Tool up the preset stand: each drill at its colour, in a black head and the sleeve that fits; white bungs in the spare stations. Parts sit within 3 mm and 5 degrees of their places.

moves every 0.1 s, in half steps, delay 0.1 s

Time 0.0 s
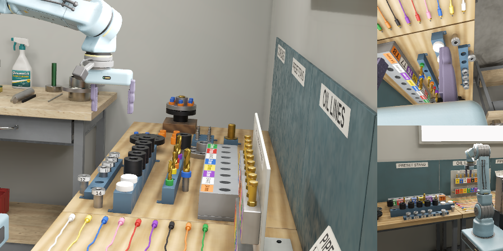C511 R457564610501600500400501507072e379507635

hold
B501500496
B505500486
B510500471
B515500457
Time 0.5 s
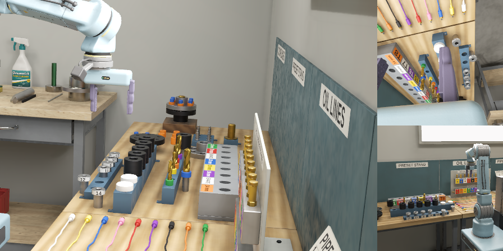C511 R456564608501600500401501511072e380507636

B519501446
B523502438
B525503431
B525505428
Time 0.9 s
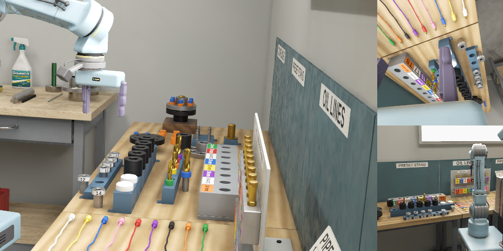C511 R452564600501600500404501529072e382507642

B525506428
B524507431
B521508437
B518507445
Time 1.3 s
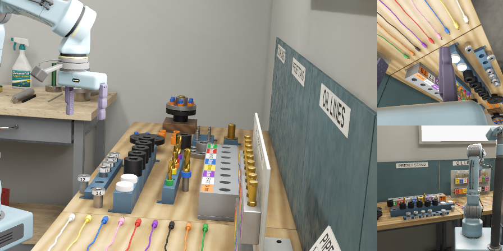C511 R443564592501600500413501549072e383507648

B514506456
B508505468
B503502483
hold
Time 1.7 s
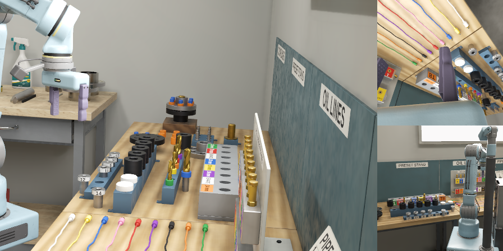C511 R437564589501600500418501558072e384507651

hold
hold
hold
R507508513496496501485
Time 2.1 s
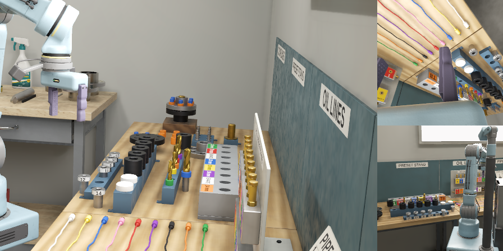C511 R437564589501600500418501558072e384507651

R513518532491492502500
R521532552486488505500
R527548565481484506500
R531558572481482506500
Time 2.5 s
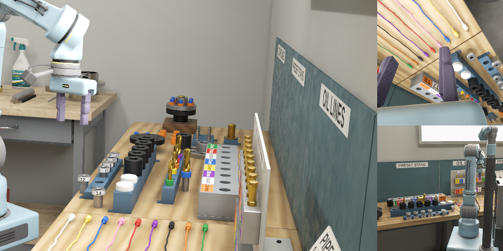C511 R442571599498599490413503550057e381507656

R530562571481482506500
R528564569481484506500
R530566571481484506500
R531568569481482506500
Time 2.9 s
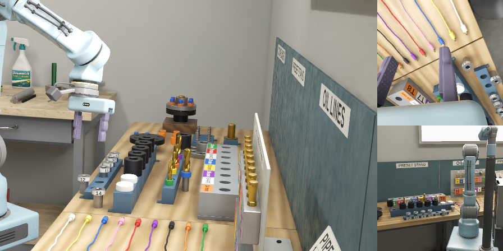C511 R448585615495597475408505538057e382507659

R530566568481482506500
R530566568481484506500
R530566568481484506500
R530564568481482506500
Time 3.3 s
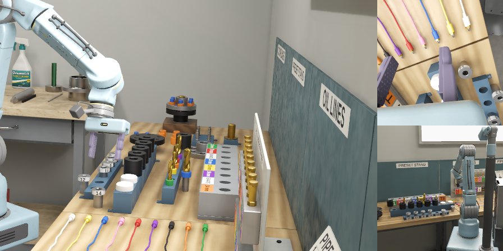C511 R455600630494592461403504525057e391508660

R530562571481482506500
R531558572481484506500
R533554571481484506500
R526538558484486504500e560522518
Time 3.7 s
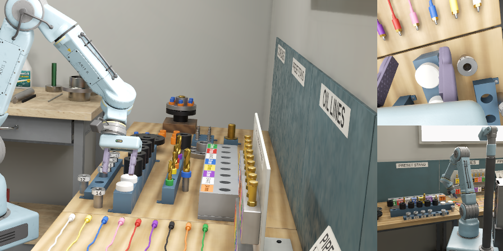C511 R462613645495585447401501511057e407513664

R517520539489490502500
R508508517
hold
hold
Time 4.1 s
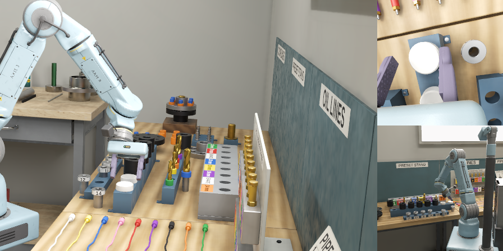C511 R464616651497582443400501507057e412515666

hold
R499508499501500501497
R500514497
R501522499
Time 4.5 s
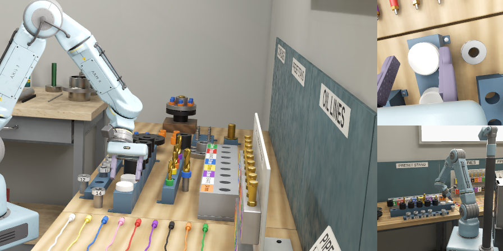C511 R464618650496582443400500507054e413515665

R500524500
R503520500
R506512500
hold
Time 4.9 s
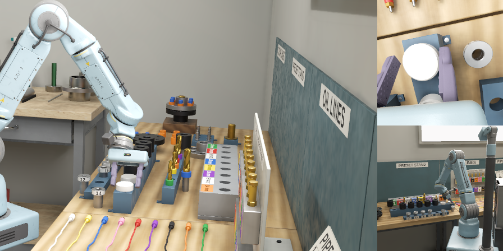C511 R465622650496582443400500507054e417517666

hold
R500500500500498500460
R500500500500498500460
R500500500500500500460
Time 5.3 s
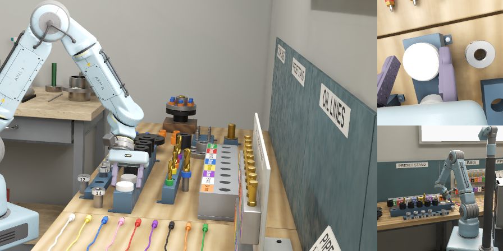C511 R465622650497582443400500506047e417517666

R500500500500500500460
R500500500500500500490
R500500500500500500490
R500498500500500500490
R500482500
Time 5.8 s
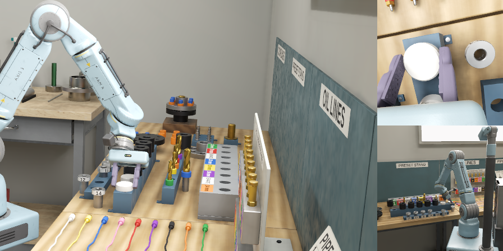C511 R465622650496582443400500506045e417517666

R500464500
R506446500
R520438504
R549446512
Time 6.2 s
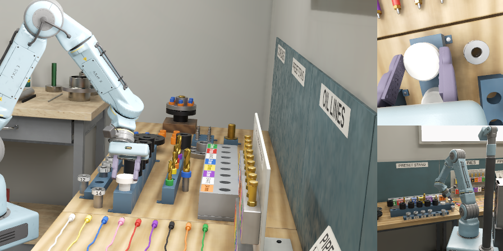C511 R466613651497582443400500506045e411514666

R576464517
R595480521
R598486521
R600488522
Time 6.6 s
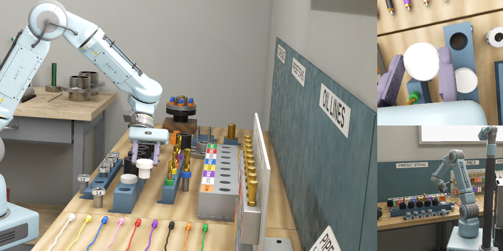C511 R483606654496582443400500506045e421519667

R600492522
R598494524e572552510
R598496524
R598496521
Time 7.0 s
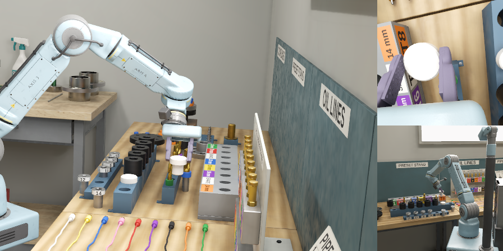C511 R505604660496582443400500506045e437531670

R600498522
R593504521
R586510519
R562516514
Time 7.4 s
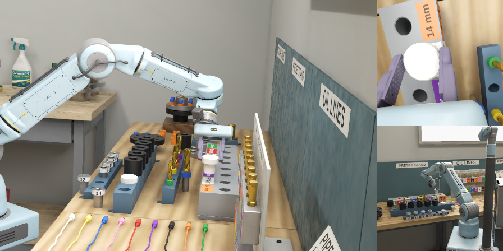C511 R526604664496582443400500506045e452548676

R534522507
R513514502
R506506500
hold
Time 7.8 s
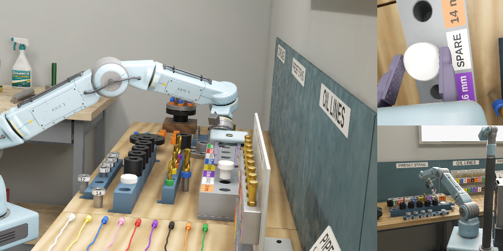C511 R533608666497582443400500506045e456554678

hold
R499506499500502500500
R497512500
R499516499
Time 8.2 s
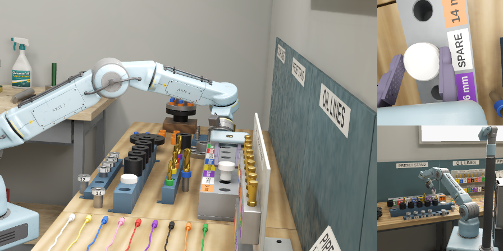C511 R533609665496582443400500507045e456554678

R500520500
R500530500
R500538500
R500532500
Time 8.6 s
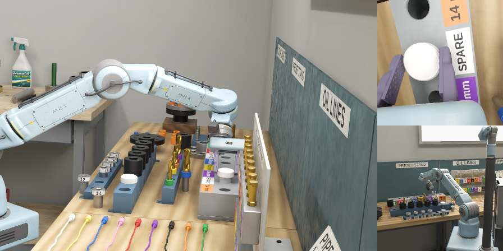C511 R533615665496582443400500507045e457555677

R500518500
hold
R500502500
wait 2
R500502500500500500510
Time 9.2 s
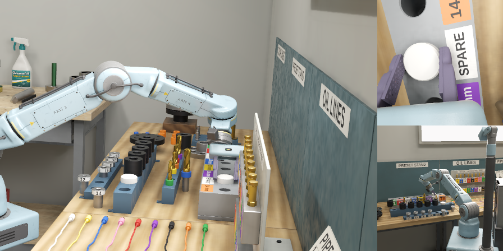C511 R533617665496582443400500507045e457556677

hold
hold
hold
R500498500
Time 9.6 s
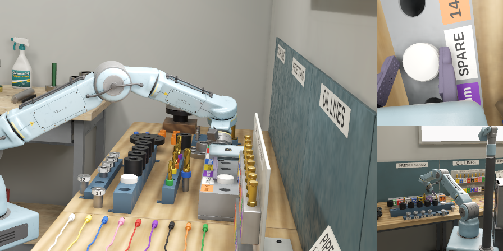C511 R532618665496582443400500507055e457556677

R497492500
R494480500
R496466501
R481450506500496500500
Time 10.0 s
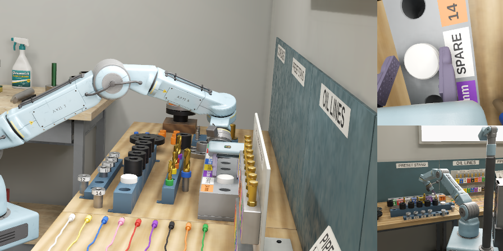C511 R532613665496582443400500507055e456554677

R454436512499492501500e455434493
R429436517497488500510
R414458522497486500500
R403472527497484500500
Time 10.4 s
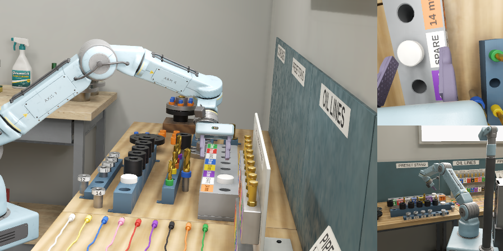C511 R518602669501581442400500498065e442537676

R398482529497484500500
R397490527496482501500
R397494527494482500500
R396498528496484498500
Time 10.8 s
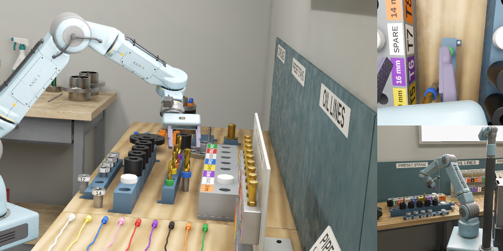C511 R495599675510579440401501485065e424522676

R396504528497484500500
R398512529496482501500
R403526527496484501500e446476498
R421536521499488501500
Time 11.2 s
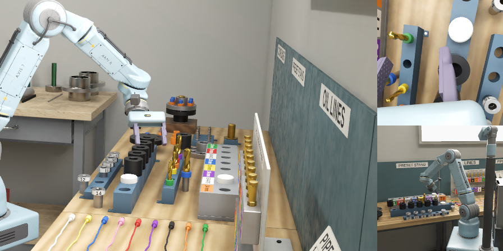C511 R473602682518577439404501472065e408514676

R453540511499492501500
R480532505
R494518503
hold
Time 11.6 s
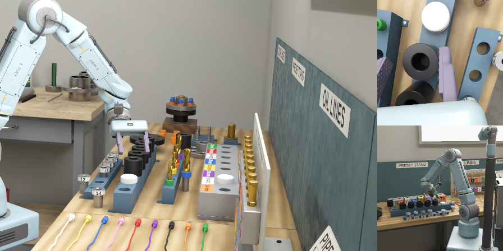C511 R466608683520577439405500469065e408514677

hold
hold
R504506502500500500497
R507516502
R506532503
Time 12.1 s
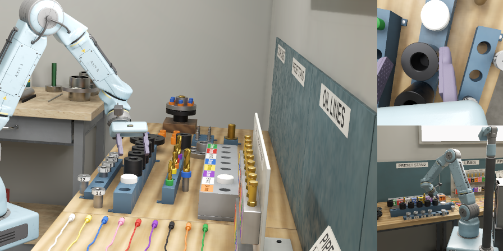C511 R467610684520577439405500468062e410515678

R501544501
R503534500
R506516500
R504504502501500499500
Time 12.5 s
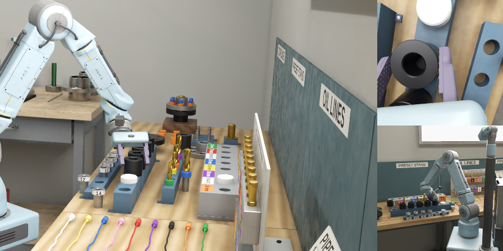C511 R468616684520577439405500469062e415517680

hold
hold
R500500500500500500460
R500500500500500500460
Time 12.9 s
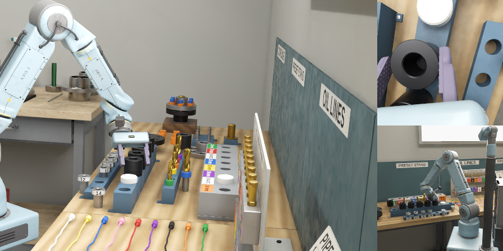C511 R468617684520577439405500469061e414517680

R501500501500500500460
R501500501500500500460
R500500500500500500490
R500500500500500500490
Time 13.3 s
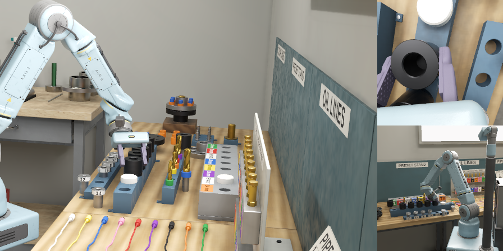C511 R468617684520577439405500469053e414517680

R500498500500500500490
R500482500
R500462500
R500428500
R501400501
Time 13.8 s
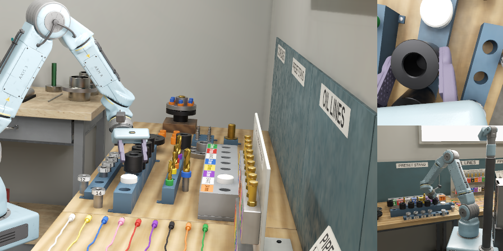C511 R468609684519577439405499469054e409515678

R507390499
R517396492
R533406480
R551418469
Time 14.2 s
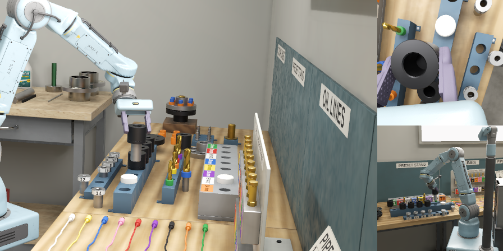C511 R471587682520577440405499469053e399511674

R569440460
R582462454
R587480450e553516487
R586492448
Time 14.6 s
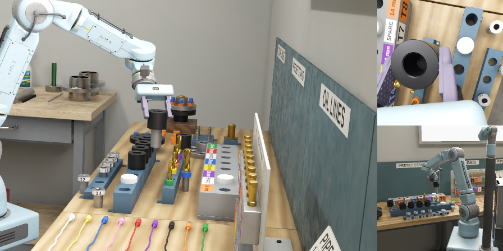C511 R488578672519577439405499469053e407513672

R586502448
R585508451
R588512448
R587516450
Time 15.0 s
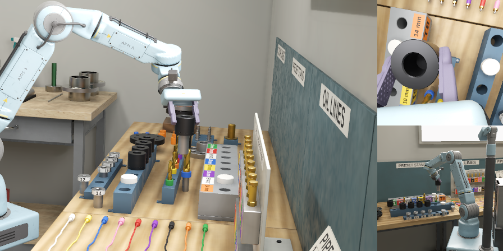C511 R507581660519577439405499469053e421520670

R585522451
R582526454
R578536455
R568544462e560552480
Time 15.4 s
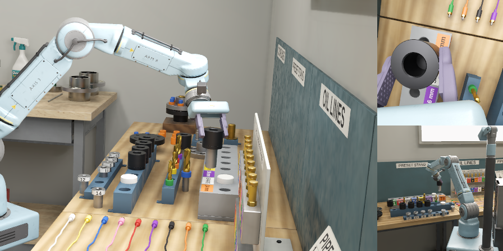C511 R525587649519577439405499469053e437530667

R545544478
R517536492
R503516503
R500502503
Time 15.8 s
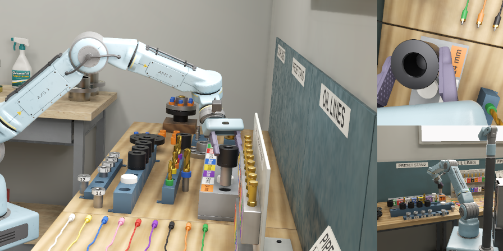C511 R532596645520577439405499469053e443536665

hold
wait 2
R499494501500500497500
R499498501
R499504501
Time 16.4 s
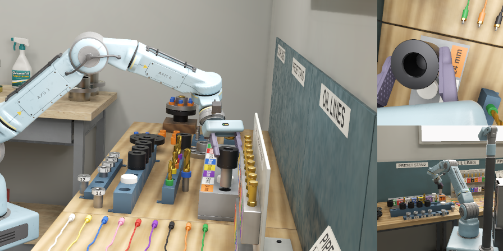C511 R532596645520577439405500469053e443536665

R499510501
R499512501500500497500
R499520501
R499532501
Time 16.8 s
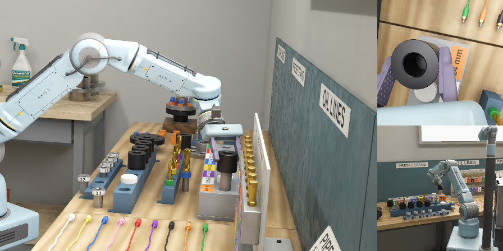C511 R531600645521577439405501469054e444537665

R501546501
R499544501
R499534501
R499522501
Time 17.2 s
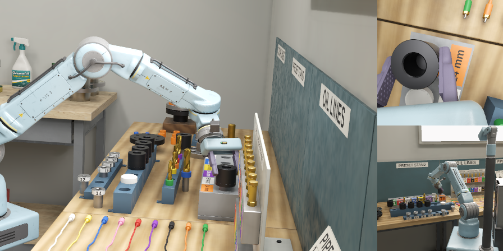C511 R531611645520577439405500469054e446540665

R499506501
R499498501
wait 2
R500502500500500500510
R500502500500500500509
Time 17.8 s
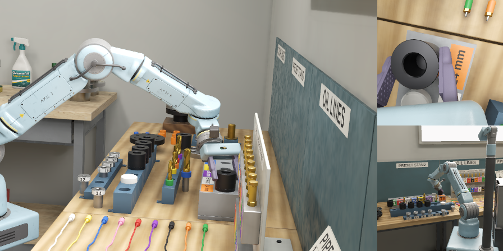C511 R531612645521576439405500469053e447540665

hold
hold
R499500499
R496494498
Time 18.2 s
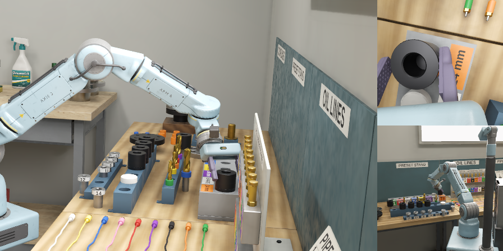C511 R531612645521576439405500468063e447540665

R496482498
R497466500
R487448504500498500500
R468426510500496500500
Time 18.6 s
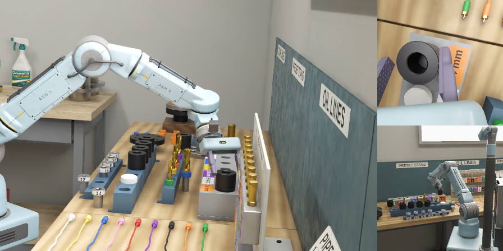C511 R530605645521577439405500468063e443537665

R444424516500494500500e435440495
R423442522500492500500
R408464528500488500494
R402482533501488501500
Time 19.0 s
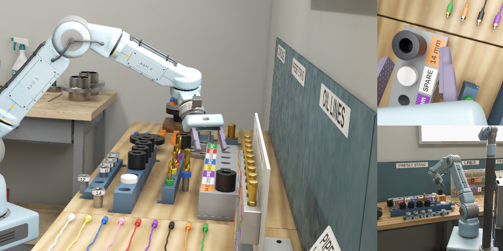C511 R514592650526576441408501461060e427523665

R398494531501490501500
R397502530500490500500
R398510531500488500500
R401520532501488501500
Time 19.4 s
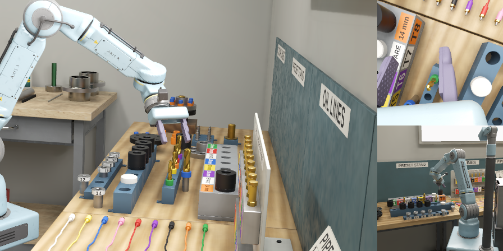C511 R492592657531576443412501453057e408513667

R405532530501490501500
R410544529500490500500
R424562524499490501500
R443580518
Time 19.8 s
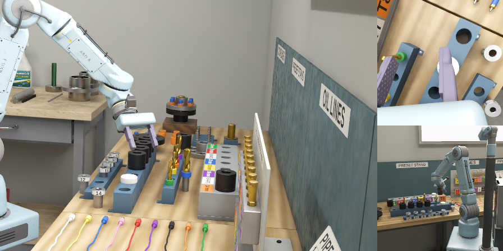C511 R472602663535576446416501446057e397509668

R466582510501496501500
R483564505e542514502
R494538503
R500516500
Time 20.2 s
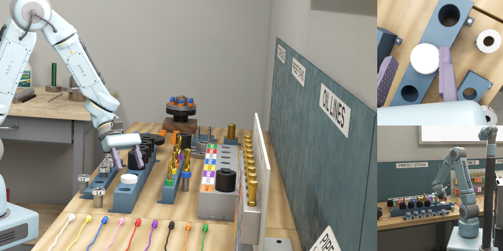C511 R467616665536577447417500445057e405512670

hold
hold
hold
hold
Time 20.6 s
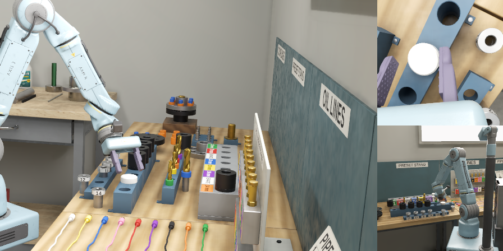C511 R467616665536577447417500445057e405512670

R501506501500500500497
R504514502
R504522502
R501526501
R501520501
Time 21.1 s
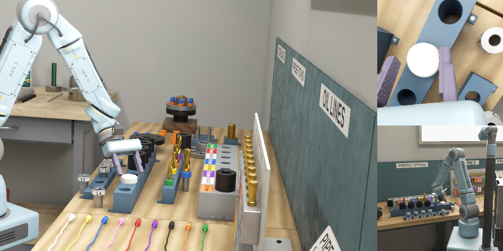C511 R468620665536577447417500445054e409514670

R504510502
R504504502
hold
hold
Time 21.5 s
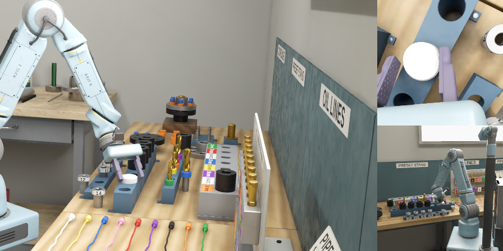C511 R469622665536577447417500445054e411515671

R500500500500500500460
R500500500500500500460
R500500500500500500460
R500500500500500500460
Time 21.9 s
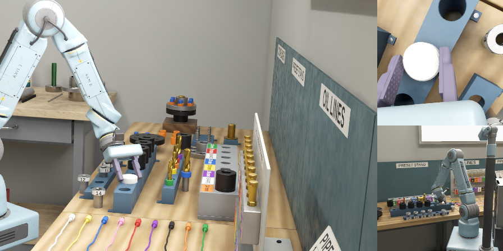C511 R469622665536577447417500445045e411515671

R500500500500500500490
R500500500500500500490
R500496500500500500490
R499482501
